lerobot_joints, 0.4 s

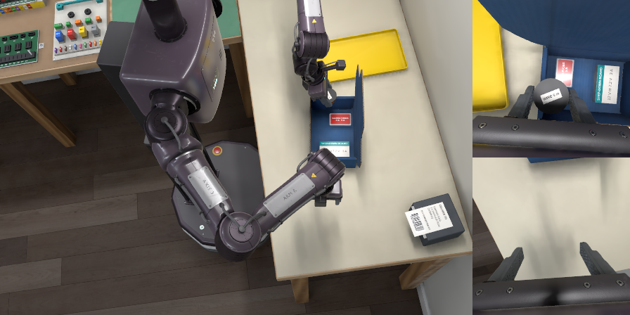R joints 82 51 -101 105 -75 -10 47, 438 -223 125, 0 -1 -100, 99 11 0, 90. L joints 81 39 -106 117 -70 -37 -8, 424 131 121, 34 4 -94, 11 -99 0, 53. Torso joints 871. Base. Camera 466 -683 1561, -19 36 -91, 98 17 -14
{"right_j1.pos": 81.9, "right_j2.pos": 50.6, "right_j3.pos": -100.9, "right_j4.pos": 104.7, "right_j5.pos": -74.8, "right_j6.pos": -9.5, "right_j7.pos": 47.1, "right_grip.pos": 81, "left_j1.pos": 80.5, "left_j2.pos": 39.0, "left_j3.pos": -106.2, "left_j4.pos": 117.2, "left_j5.pos": -70.5, "left_j6.pos": -36.5, "left_j7.pos": -8.3, "left_grip.pos": 48, "t1.pos": 871.5, "forward.pos": 0.0, "left.pos": 0.0, "turn_left.pos": 0.0}

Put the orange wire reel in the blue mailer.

{"right_j1.pos": 82.1, "right_j2.pos": 50.6, "right_j3.pos": -100.8, "right_j4.pos": 105.0, "right_j5.pos": -75.1, "right_j6.pos": -9.5, "right_j7.pos": 47.4, "right_grip.pos": 81, "left_j1.pos": 81.0, "left_j2.pos": 22.2, "left_j3.pos": -108.8, "left_j4.pos": 110.0, "left_j5.pos": -72.9, "left_j6.pos": -35.3, "left_j7.pos": 3.5, "left_grip.pos": 46, "t1.pos": 870.6, "forward.pos": -0.1, "left.pos": 0.0, "turn_left.pos": 0.0}
